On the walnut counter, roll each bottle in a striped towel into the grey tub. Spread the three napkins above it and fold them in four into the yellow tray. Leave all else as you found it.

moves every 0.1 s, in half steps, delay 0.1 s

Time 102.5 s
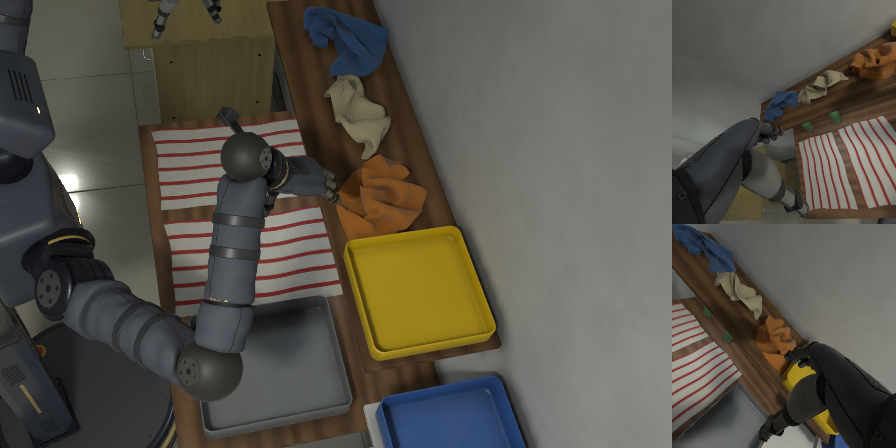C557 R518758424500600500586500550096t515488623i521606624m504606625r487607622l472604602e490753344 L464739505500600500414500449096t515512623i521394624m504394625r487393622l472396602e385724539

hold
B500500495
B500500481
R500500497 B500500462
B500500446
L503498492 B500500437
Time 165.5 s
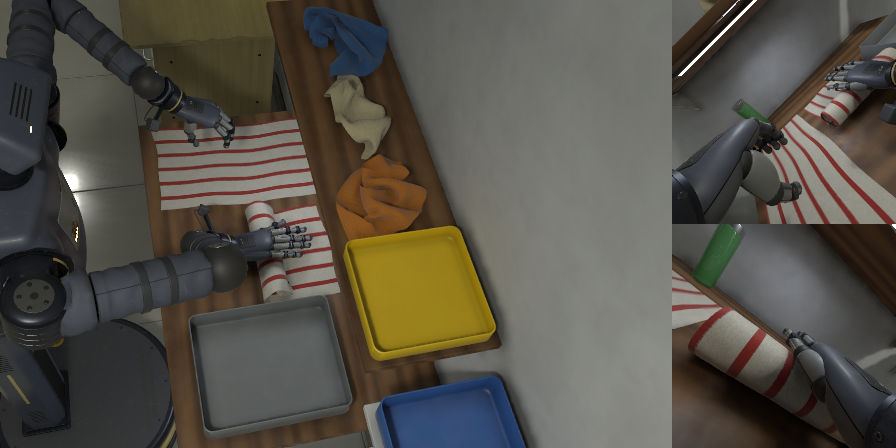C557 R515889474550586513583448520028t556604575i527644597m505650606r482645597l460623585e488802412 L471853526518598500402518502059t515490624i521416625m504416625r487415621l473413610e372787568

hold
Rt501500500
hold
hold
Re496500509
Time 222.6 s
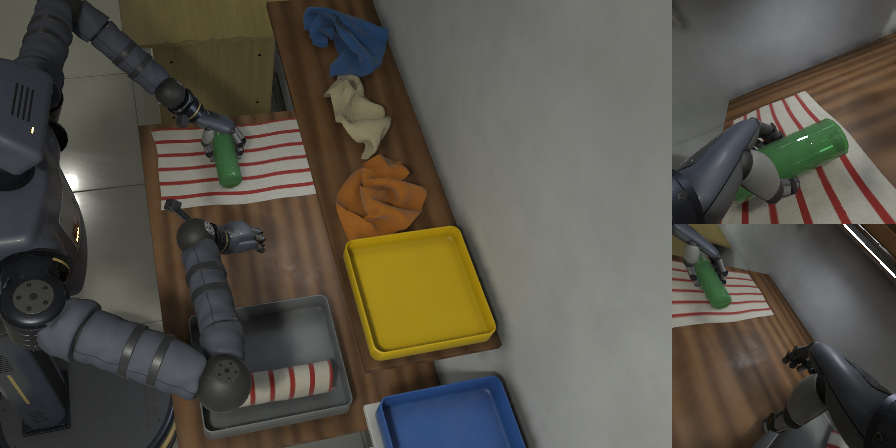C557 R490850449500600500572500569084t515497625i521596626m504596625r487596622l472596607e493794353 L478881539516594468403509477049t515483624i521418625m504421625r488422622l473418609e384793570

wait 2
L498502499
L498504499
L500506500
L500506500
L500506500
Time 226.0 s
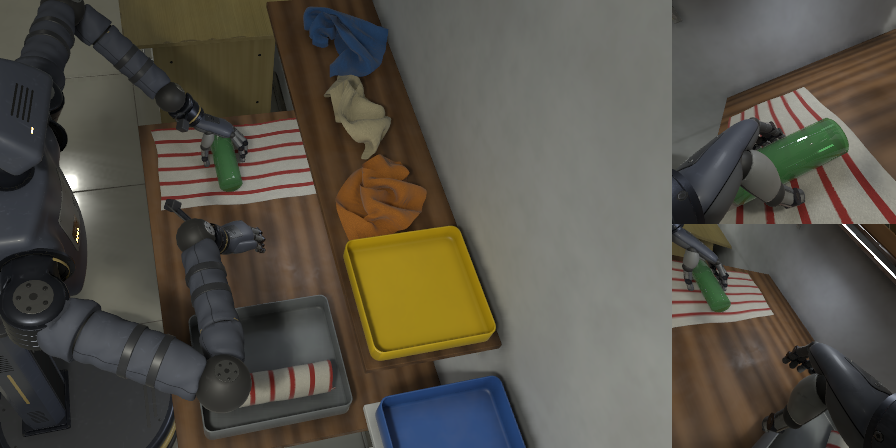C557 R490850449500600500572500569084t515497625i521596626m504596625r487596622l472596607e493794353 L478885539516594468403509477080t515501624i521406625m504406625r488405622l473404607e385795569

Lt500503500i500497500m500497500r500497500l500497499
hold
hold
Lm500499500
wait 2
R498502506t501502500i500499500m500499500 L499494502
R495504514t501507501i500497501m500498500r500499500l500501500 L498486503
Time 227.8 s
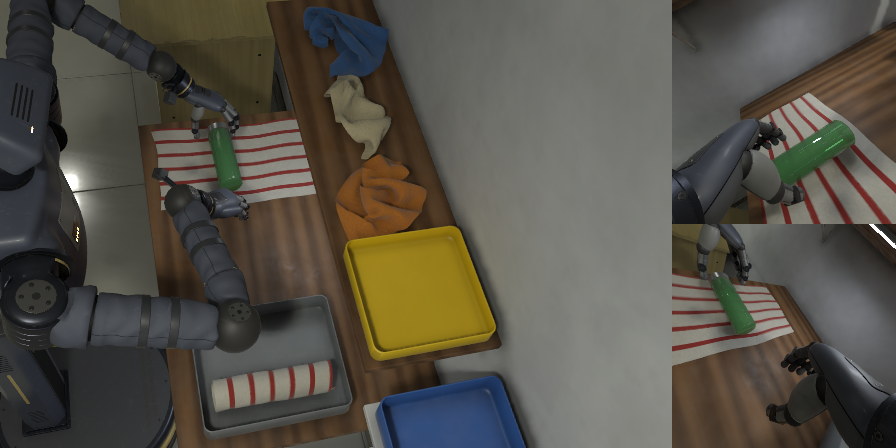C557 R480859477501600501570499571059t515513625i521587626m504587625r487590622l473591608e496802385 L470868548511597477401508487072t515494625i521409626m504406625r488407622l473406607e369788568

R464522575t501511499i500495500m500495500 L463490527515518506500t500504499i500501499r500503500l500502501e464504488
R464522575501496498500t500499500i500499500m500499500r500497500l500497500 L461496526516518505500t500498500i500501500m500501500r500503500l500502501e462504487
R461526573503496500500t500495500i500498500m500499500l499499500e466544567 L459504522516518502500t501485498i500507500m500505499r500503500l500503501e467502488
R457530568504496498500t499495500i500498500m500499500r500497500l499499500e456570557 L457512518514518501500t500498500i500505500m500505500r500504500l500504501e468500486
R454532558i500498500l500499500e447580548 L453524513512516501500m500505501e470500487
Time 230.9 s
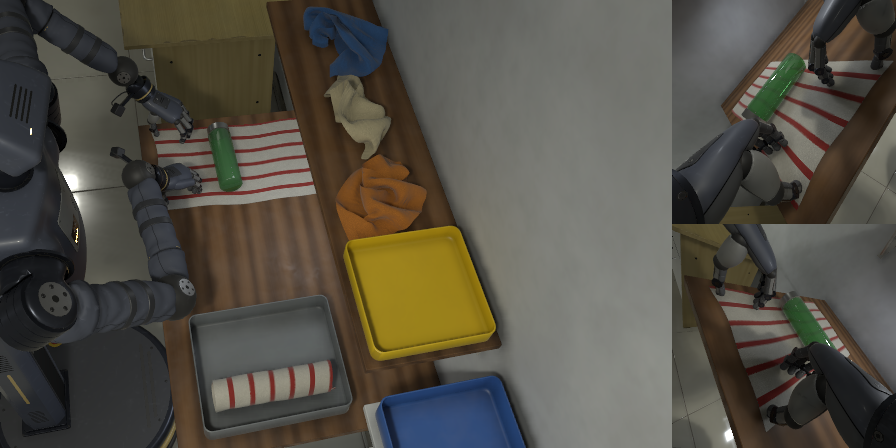C557 R450887511502600502566497575056t514511624i521582625m504583625r488583622l472585609e462842416 L440887557502600500402502519056t516489624i521418625m504417626r488417622l473415609e356788563

Rt501499500
R502508501 L500508500
hold
R502510501t501502500i500499500m500499500r500494500l500494500 Lt499496501i500502500m500502500r500506500l500507500
Rt501509500i500496500m500498500 L498510499t500490500i500505500m500503500
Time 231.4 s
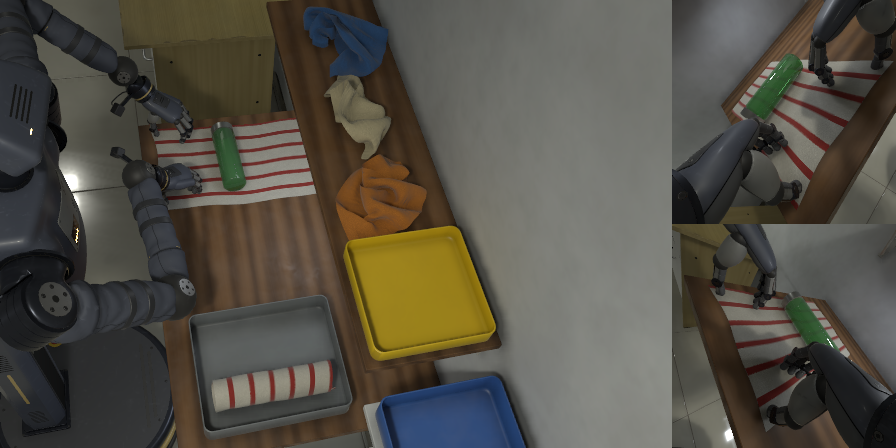C557 R450887511502600502566497575056t514511624i521582625m504582625r487581622l472583609e462842416 L440887557502600500402502519055t516488624i521419625m504418626r488419622l473417609e356788563

Rt501504500i500498500m500499500 Lt500485499i500508499m500504499r500505500
Rt501511500i500495500m500497500r500497500l500498500 L501508498t499499500i500499500m500501500r500497500l500497500
R504510501t501502500i500499500m500499500l500498500 Lt500501500i500498500m500501500r500498500l500498500
Rt502509500i500495500m500497500r500498500l500497500 L503508500
R503510500t501501500i500499500m500499500r500498500 L498510499t500499500i500502500r500506500l500506500
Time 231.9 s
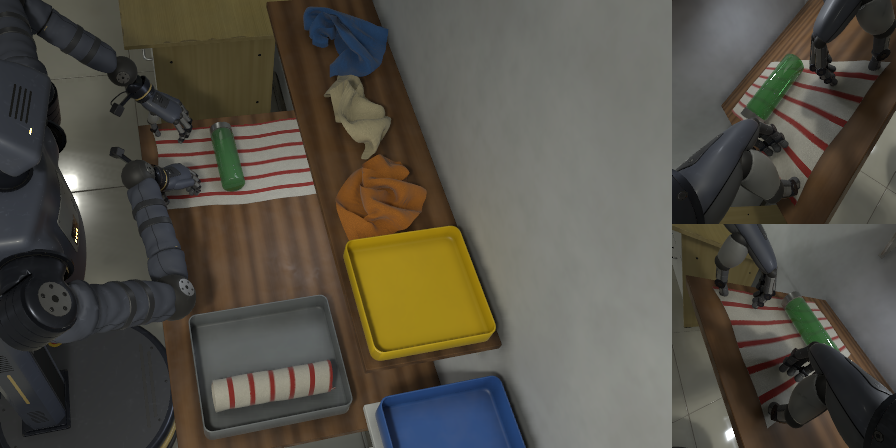C557 R450887511502600502565498576048t514515624i521577625m504580625r488576622l472577609e462842416 L440887557503600500402503519048t515484624i521421625m504421625r488421622l473419609e355788563

Rt501508499i500496499m500498499r500497500l500497500 Lt500491500i500505500m500502500
R503508500t500501500i500501500m500498500r500502500l500502500 Lt500497500i500502500r500505500
Rt501505500i500497500r500497500l500497500 L500510500t501489499i500504499m500504499r500503500l500502500
R504508501t500502501i500500501m500498501r500501500l500501500 Lt500499500i500501500m500501500l500502500
Rt501505500i500497500m500499500r500496500l500497500 Lt501492500i500505500m500502500r500502500l500503500
R503510500t501513498i500494499m500497499r500497500l500497500 Lt500499500i501500500m500501500
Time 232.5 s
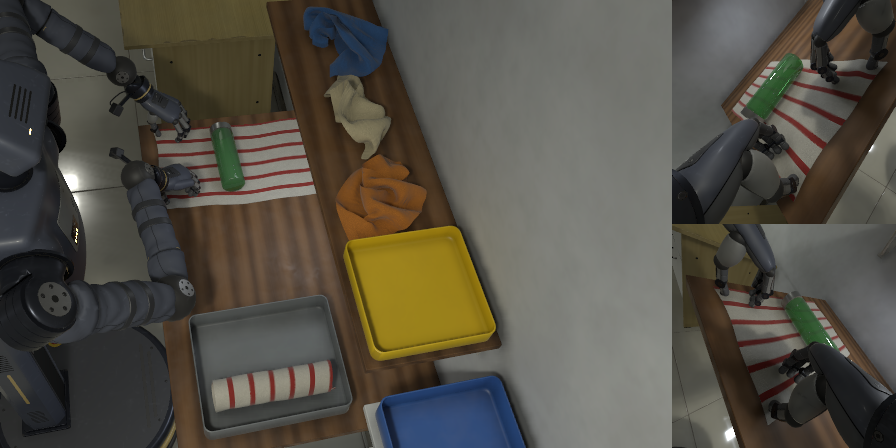C557 R449887511502600502565497576042t514518624i521574625m504577625r488573622l473575609e462842416 L439887557502600500402502519040t515480624i521426625m504424625r488428622l473426609e355788563

Rt500501500i500501500m500498500r500502500l500502500 L501510498t501491499i500503499m500503499r500502500
Rt501500500i500499500m500499500r500497500l500497500 Lt500499500i500501500m500501500l499501500
Rt501503500i500497500m500498500r500496500l500496500 L501510498t501492499i500504500m500501500r500502500l499502500
Rt500499501i500499500m500499500r500496500l500496500 Lt500503501i500499501m500501501r500497500l500497500
Rt501504500i500498500m500498500r500498500l500498500 Lt501495500i500501500m500501500r500502500l500501500
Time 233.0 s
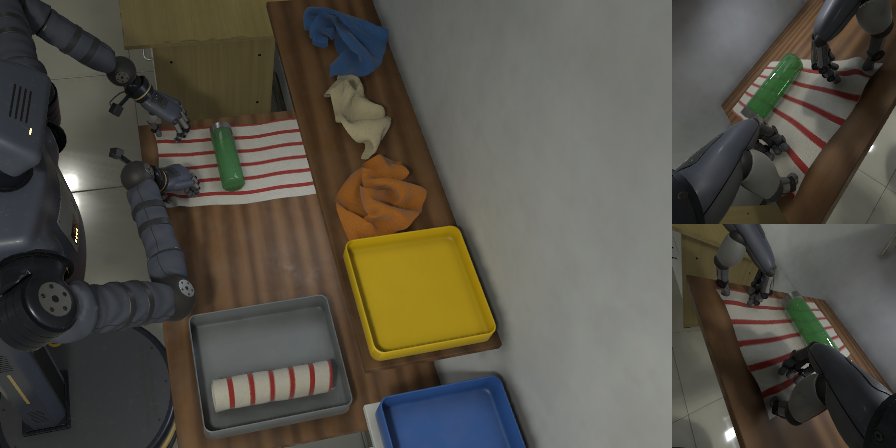C557 R449887511502600502566497575034t515523623i521570625m504574625r488570622l473572609e462843415 L439887557503600500402503519035t515478623i521430625m504426625r488430622l472428609e355788563

Rt500499501m501500500r500500499 Lt500500501i500499500m500503500r500499500l500499500
R503510500t501505500i500496500m500498500r500498500l500497500 Lt501495500i500503500m500501500r500504500l500504500
Rt500500501i500502500m500498500r500503500l500503500 L501512498t502487498i500507499m500503499r500504500l500504500
Lt501501500i500499500m500501500r500499500l500499500
R504510501t501500500i500499500m500501500r500498500l500499500 L501510498t501496500i500501500m500502500r500503500l500503500
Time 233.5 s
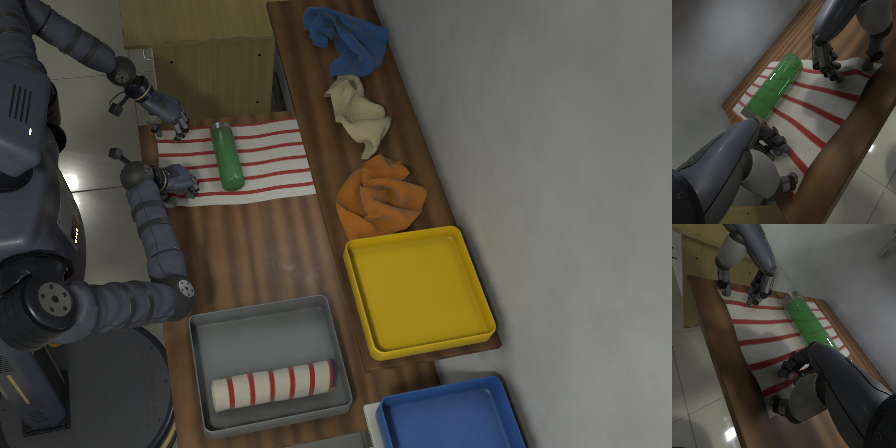C557 R449887510502600502566497575030t515525624i521569625m504571625r488569622l473571609e462843415 L438887557503600500402503519026t515473623i521434625m504430625r488433622l472431609e355788563

Rt501505499i500495499m500499500r500494500l500494500 Lt501491498i500504499m500504499
R503510500t500501500i500499500m500497500r500499500l500499500 Lt502482496i500510498m500506499
Rt501505500i500499500m500498500r500498500l500498500 Lr500502500l500502500
Rt500501500m500498500r500501500l500501500 L500508500t501490497i500507498m500504499r500503500l500503500
Rt501503500i500498500r500497500l500497500 L497508500t500498500i500504499m500503500r500504500l500504500
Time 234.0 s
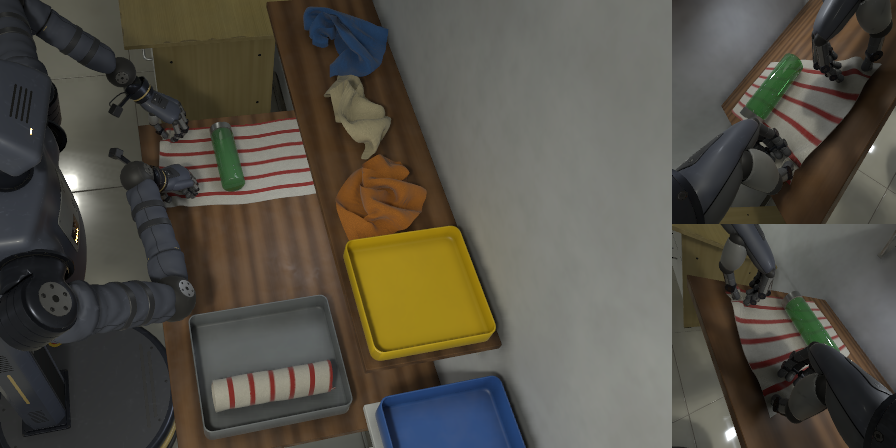C557 R449887510502600502566497575027t515526624i521567625m504569625r488566622l473568609e462843415 L439888557504600500402504519004t516457619i521440623m504436624r488436622l473434609e355788563

Rt501511498i500494499m500497499r500497500l500497500 L496510502t499504502i500501500r500504500l500504500
Rt500502500i500499500m500499500r500498500 L496510502t499507503i500499501m500500501l500503500
Rt501508498i500497499m500497499r500498500l500497500 L496512502t499508503i500498502r500502500l500502500
R503508500t500495502i500503501m500499501r500503500l500503500 Lt500507503i500497502m500499502
R503510500t500494502i500503501r500504500 Lt500507503r500502500l500501500
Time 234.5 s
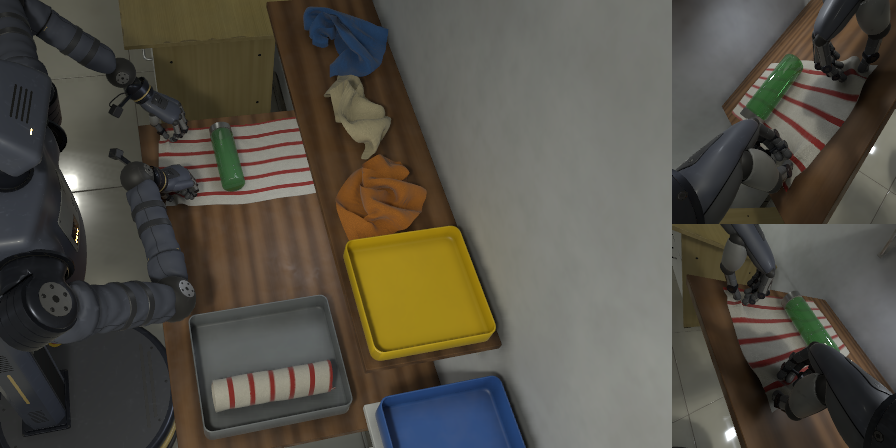C557 R449888510502600502566497575016t515533623i521563624m504566624r488563622l473565609e462843415 L439888557504600499402504519004t516460621i521443623m504438623r488441622l473439609e355788563

Rt499492502 Lt500507502l500502500
Rt500498501i500498500m500499500r500494500l500495500 Ll500501500
Rt500505499i500495499m500498499 Lt499508502i500496501m500498501r500497500l500498500
R501512498t501510498i500492498m500497499l500495500 L493514502t499509502i500494501m500497501r500494500l500494500
Rt501508498i500495498 L493512502t499509503i500494502r500494500l500494500
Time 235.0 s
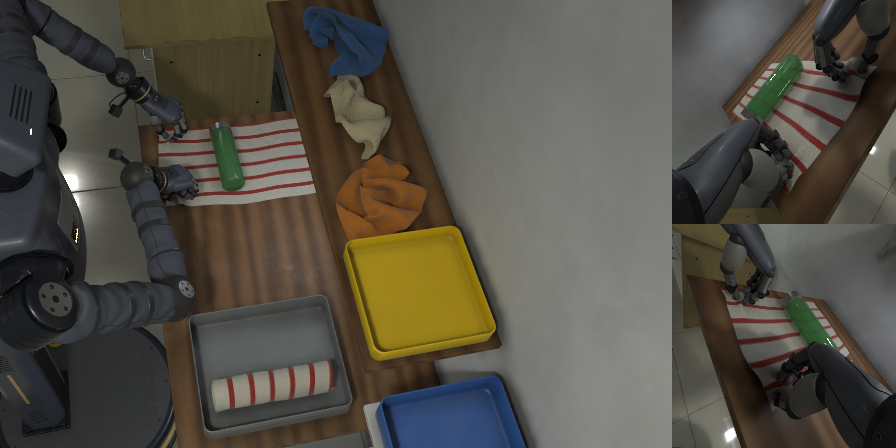C557 R449887510502600502566497575016t515533623i521563625m504565625r488561622l473564609e462843415 L439888557504600500402504519006t516462622i521442624m504438624r488442622l473440609e355788563

Rt501510497i500494498m500496499r500499500l500498500 Lt500505502i500497501m500499501r500502500l500502500
R502508501t501507498r500499500 Lt500499500i500501500m500501500
Rt500504499l500498500 Lt501493498i500504499m500503499
R500508497t500501500i500498500r500498500 Lt501492498i500505499
R500510497t500499501l500498500
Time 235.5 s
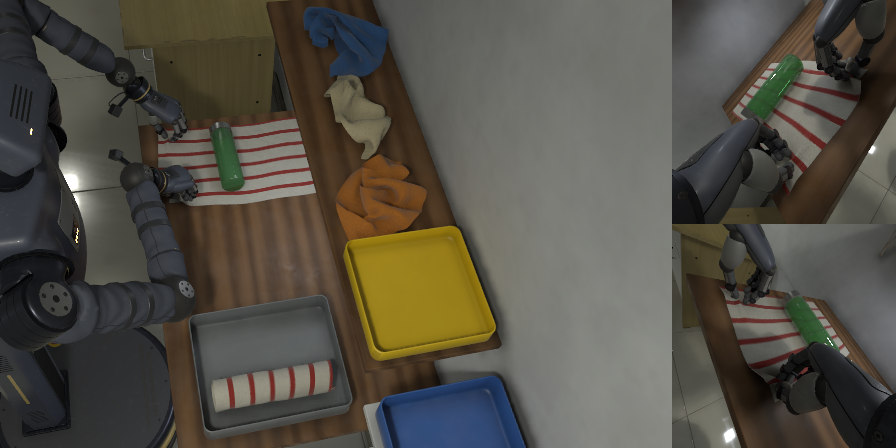C557 R449888510503600503566496575001t516543621i521558623m504561624r488559622l473561609e462843415 L439888557504600499402504519007t516461622i521440624m504438624r488441622l473439609e355788563

Rt499496502i500500501m500499501 Lt500499500i500502500m500501500r500501500l500501500
Rt500501500i500497500m500498500r500499500 Lt500494498i500505499m500503500r500502500l500502500
R500512497t500503499m500497500r500499500l500499500
Rt501509496i499493498m500495499r500498500l500499500 L492512501t501492497i500507498m500504499
Rt501511496i499492498l500499500 L490514503t501492497r500501500l500501500
R498512496t501511496m500496499l500499500 Li499508498m500502500r500502500l500502500
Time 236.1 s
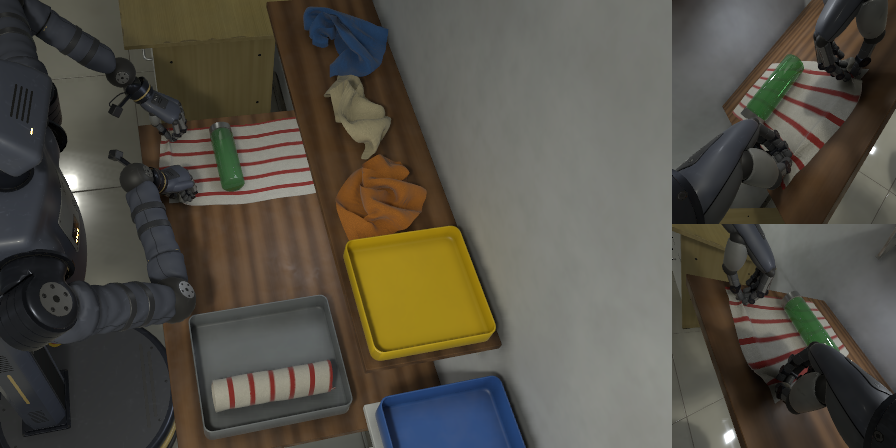C557 R449888510503600503565496575000t516543621i521557624m504559624r488556622l473558609e462843415 L439888557505600499402505519000t516453620i521443624m504443623r488443622l473441609e354788563

Rt501512495i500492497m500496499r500499500l500499500 Lm500502500
Rt501512495i500490497m500495499r500498500l500498500 L490514503t501494498i499509498
R500512497 Lt501494498i500509497m500502499r500501500l499501500
Lr500502500l499502500
Rt501513494r500499500l500499500 L490514503i500510496m500502499
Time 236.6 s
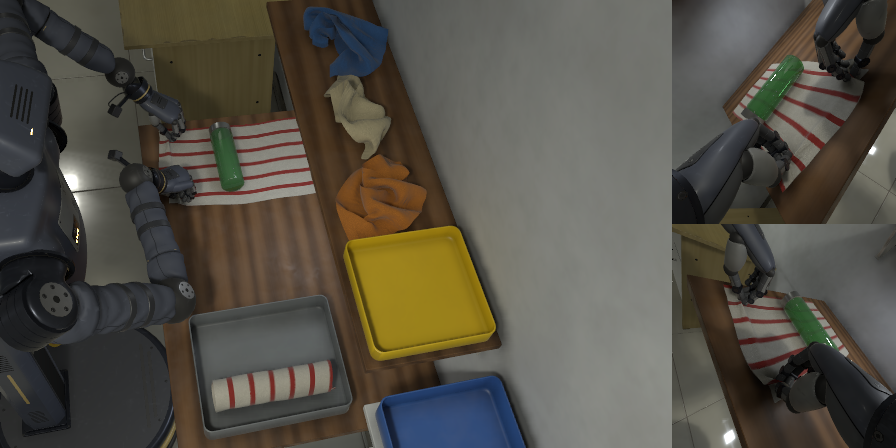C557 R449888510503600503565496575000t516543622i521557625m504558625r488554622l473556609e462843415 L439888557505600499402505519000t515450619i521443625m504445623r488445622l472443609e354788563

Ri499490496r500499500 Li499510497m500502500
R498512496 Lt502494497
hold
R501510496 Lt502493497i499511496m500502499r500501500l500501500
hold
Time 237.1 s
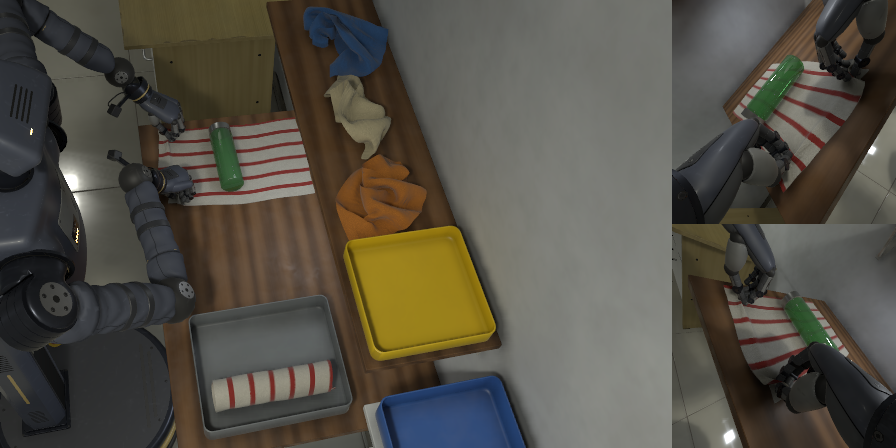C557 R449888510503600503565496576000t516543622i520557625m504558625r488553622l473555609e462843415 L439887557505600499402505519000t515450619i521443625m504445624r488447622l472445609e354788562

L492514504
Lm500502499
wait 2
R502508497 L494510505
R504504498 L494506505
R506498499 L496500505
R506492499 L499494504t502493497
R506486499m501495498 L502488501
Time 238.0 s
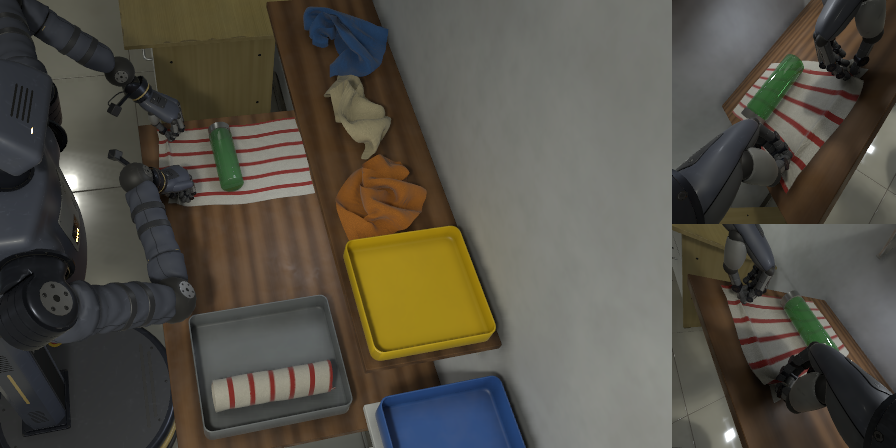C557 R449887510502600502566497575000t516543622i520557625m504557625r488553622l473555609e462843415 L438887557504600499402504519000t515450619i520444625m504446623r488448622l472446609e353788562

R506484499 L503484500
R504486501 L503488500
R502490501 L503492500
L503496500t500509505i501502501m500500502r500503500l500503500
Lt500508505i501503501m500502502r500501500l500502500
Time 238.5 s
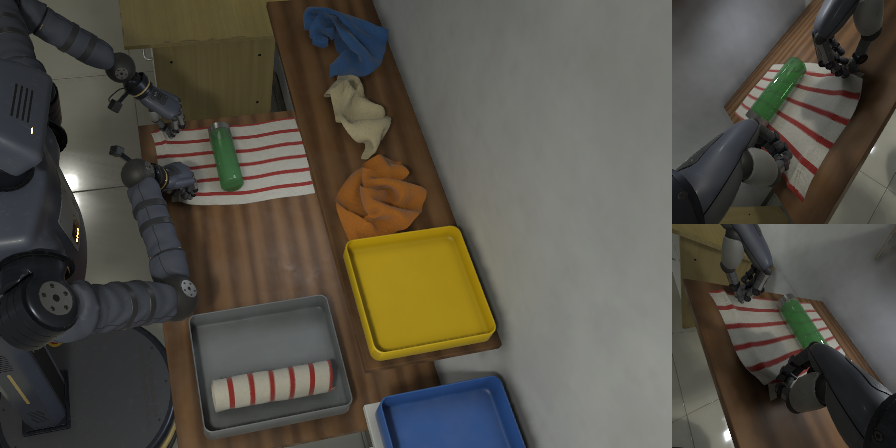C557 R450884510502600502566497575000t516543622i520557625m505557625r488553622l473555609e463842415 L439884557503600499402503519000t515450620i520444625m504446623r488448622l472446609e352787562

R501500498 Lt500505504i500505500m500503501l500501500
Lt501500500m500501500
R500500500 Lt501496498i499504498m500500499l500499500
Lt501500499i500501499m500498500r499497500l500497500
L497500500500498500500t501504500i500497499m500496500r500495500l499494500
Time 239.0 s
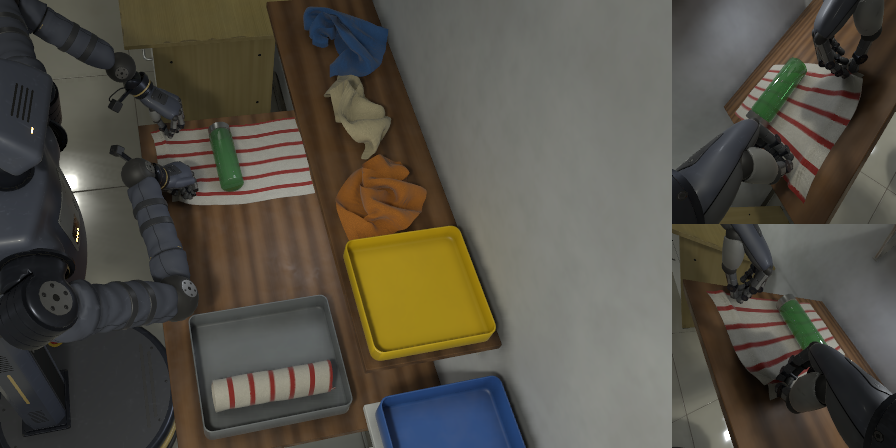C557 R450884510502600502566497575000t516543622i520557625m505557625r488553622l473555609e463842415 L439884557503600499402503519000t514457624i521447625m504447625r488449622l472447609e352787562

L497502500500496500500t501511501i500490501m500491501r500492499l500492500
L497502500500496500500t500508500i500494500m500495500r500494500
L498502499501496498500t500509500i500492500m500493500r500491500l500492500
L496502499501496498500t500505500i500497500m500496500r500494501l500494500
L496502499498496499500t500506500i500494500m500494500r500493500l500493500
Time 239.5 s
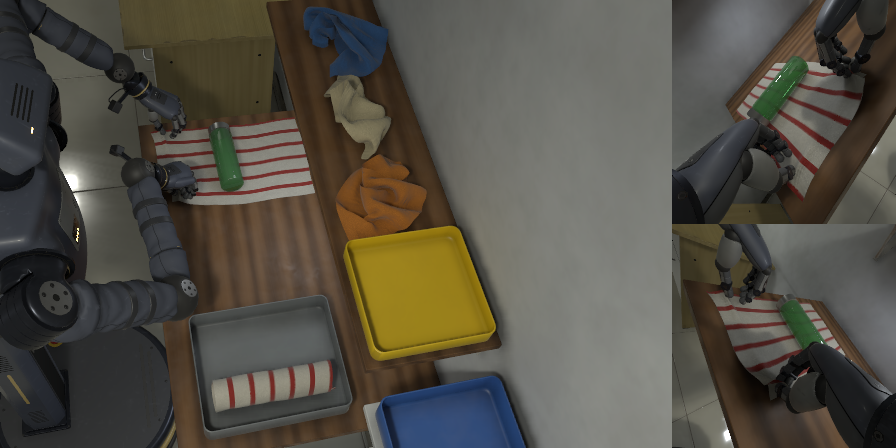C557 R450884510502600502566497575000t516543622i520557625m505557625r488553622l473555609e463842415 L438885557504600500401504516016t515468624i521438625m504438625r488437621l472436609e352787562

L497500500498494499500t500505500i500495500m500495500r500495500l500495500
L497500500t500505500i500495500m500495500r500495500l500495500
L498502499500496500500t500505500i500496500m500496500r500496500l500496500
L498502499500496500500t500504500i500496500m500496500r500496500l500496500
L497502500501496498500t500505500i500495500m500495500r500495500l500495500
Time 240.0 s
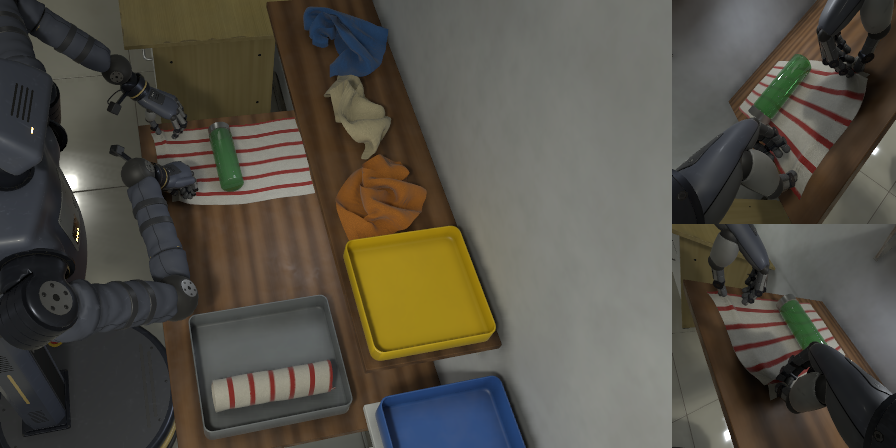C557 R450884510502600502566497575000t516543622i520557625m505557625r488553622l473555609e463842415 L438885558504600499401504512029t515475624i521431625m504431625r488430622l472428609e352786561

L497502500501496498500
L496502499500496500500t500504500i500497500m500497500r500497500l500497500
L497500500500496500500i500498500l500498500
hold
L498502499500498500500
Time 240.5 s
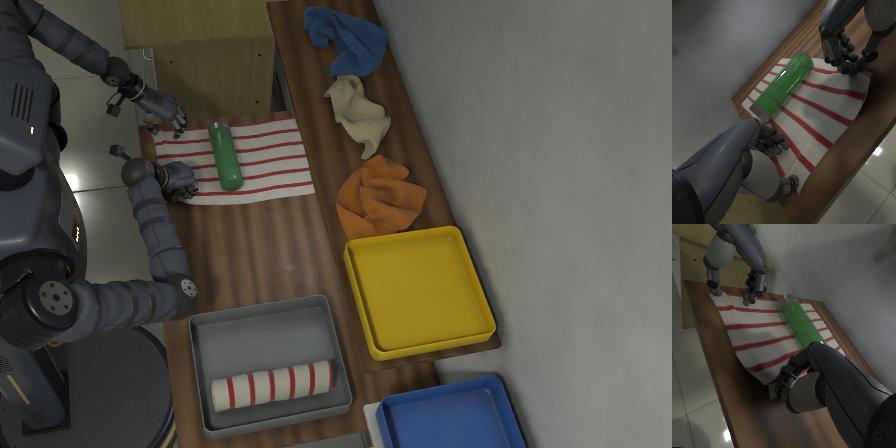C557 R450884510502600502566497575000t516543622i520557625m505557625r488553622l473555609e463842415 L437885558505600500400505508041t515481624i521425625m504425625r488424622l473423609e351786561

hold
L500500500
hold
hold
hold
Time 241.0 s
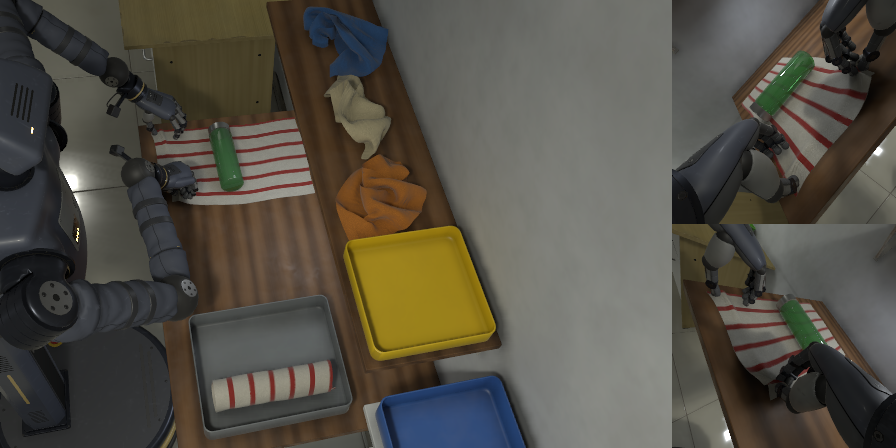C557 R450884510502600502566497575000t516543622i520557625m505557625r488553622l473555609e463842415 L437886558505600500400505507041t515481624i521425625m504425625r488424622l473422609e351786561

L501508498
L501514498
L502516501
L500516500
hold
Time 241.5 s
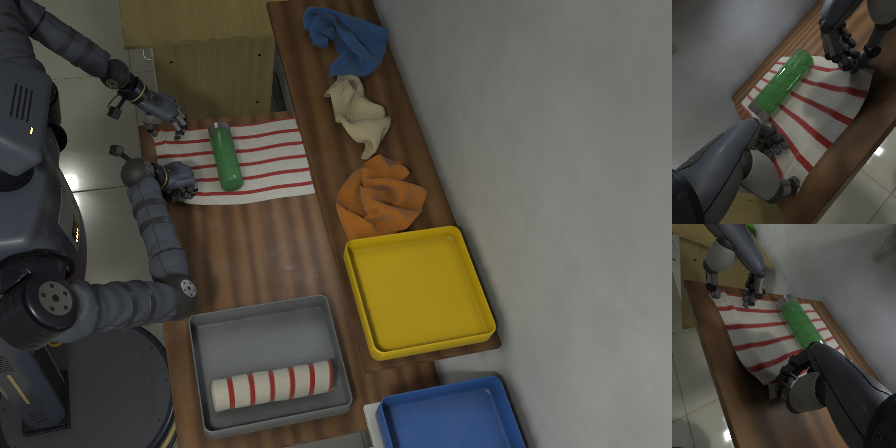C557 R450884510502600502566497575000t516543622i520557625m505557625r488553622l473555609e463842415 L437887557505600500400505507043t514483624i521425625m504425625r488424622l473422609e352787562

L496512502t501498501
L498510503t502498501
hold
hold
L497510500
L497508500
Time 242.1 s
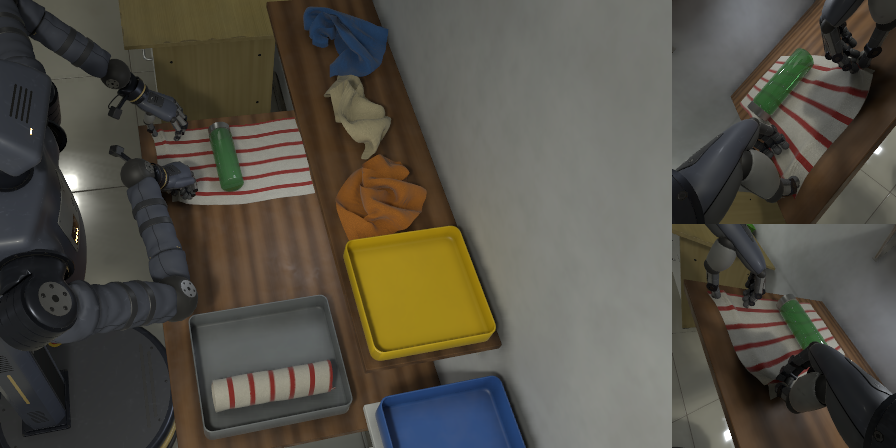C557 R450884510502600502566497575000t516543622i520557625m505557625r488553622l473555609e463842415 L437887557504600500400504507042t514482624i521425625m504425625r488424622l473422609e352787562

hold
Lt502499501
Lt501498500i500501500r500504500l500504500
Lt501493499i500504499m500502499r500506500l500506500
L497510500t500499500i500501500m500501500r500504500l500504500
Lt501492499i500503500m500502500r500503500l500503500
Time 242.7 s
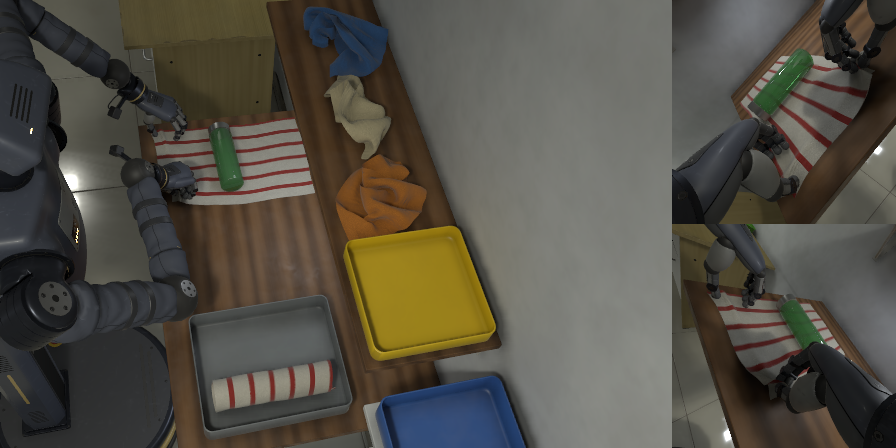C557 R450884510502600502566497575000t516543622i520557625m505557625r488553622l473555609e463842415 L437887557504600500400504507039t515480624i521427625m504426625r488429622l473427609e352787562

L497508500t502485497i500506499m500503499
Lt501500500i500500501m501500500r500499500l500499500
Lt501495500i500503500m500502500r500503500l500503500
L500506500t499507502i500498500m500500501r500498500l500498500
Lt499505502i500501500r500501500l500501500
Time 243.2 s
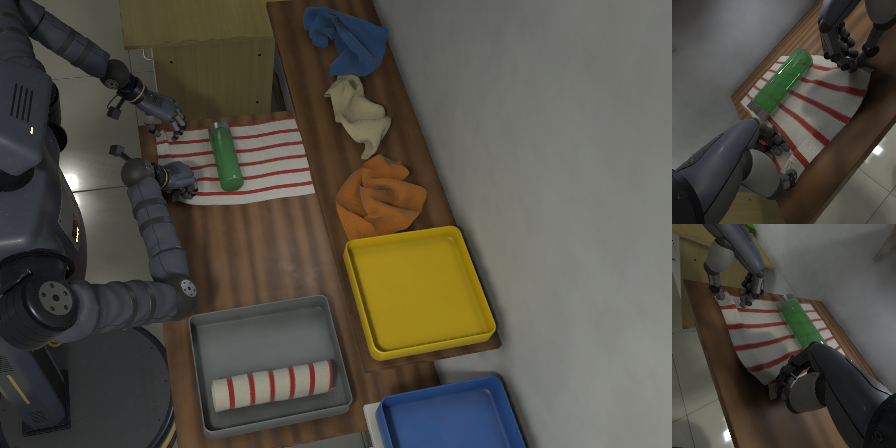C557 R450884510502600502566497575000t516543622i520557625m505557625r488553622l473555609e463842415 L437887558505600500400505507028t516473623i521431625m504428625r488431622l473429609e352787562

L497510500t500497500i500505499m500501500r500504500l500504500
Lt500501501i500503500m500504500r500502500l500502500
Lt500497500m500502500r500503500l500503500
L496510502t501490498i500504499m500503499r500502500l500502500
Lt502484496i500508498m500504499r500503500l500503500
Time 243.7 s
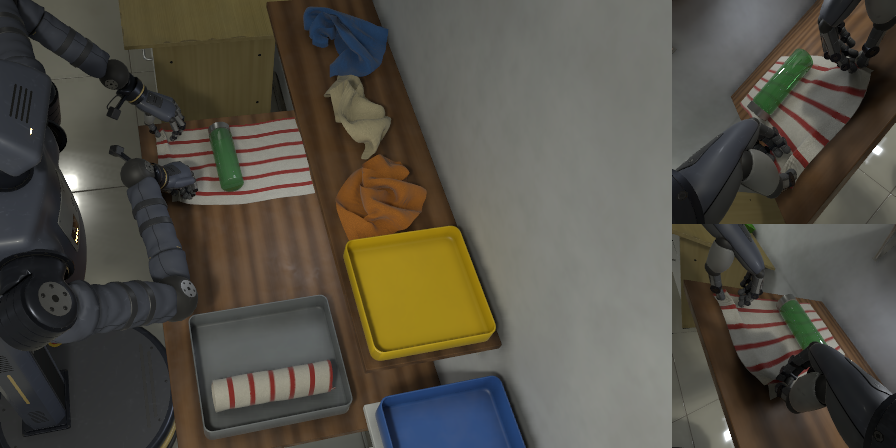C557 R450884510502600502566497575000t516543622i520557625m505557625r488553622l473555609e463842415 L437887557505600500400505507024t515471623i521433625m504431625r488434622l473432609e352787561

Lt501490498i500505499m500503499
Lt501489497i500506499m500505499r500502500l500503500
L497506500t500495499r500503500l500503500
Lt500499500i500502500m500502500r500503500l500503500
L494508501t499505502i500500501m500501501r500503500l500503500
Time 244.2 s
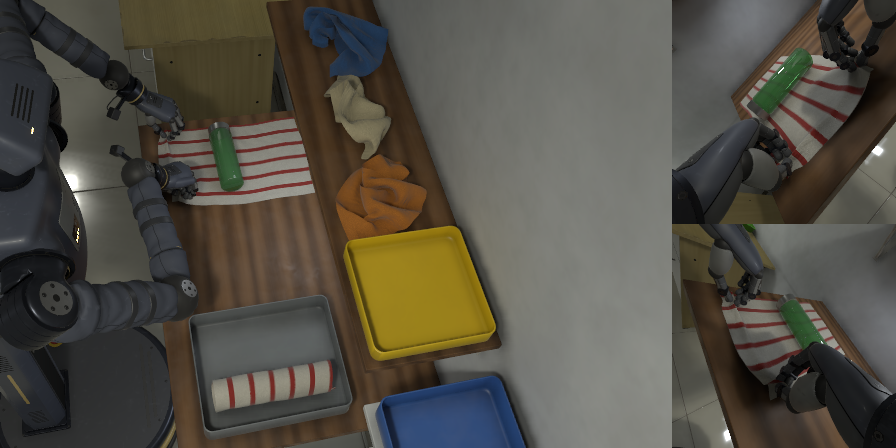C557 R450884510502600502566497575000t516543622i520557625m505557625r488553622l473555609e463842415 L437888558506600500400506507002t516456620i521441623m504437623r488438622l473436609e352787562

Lt499507503i500499501m500500501r500503500
R500500500 L494510501t499507503i500498501l500502500
Lt500506502
Lm500500501
Lt500507502i500497501r500499500l500499500
Lt499509503m500501501r500496500l500496500
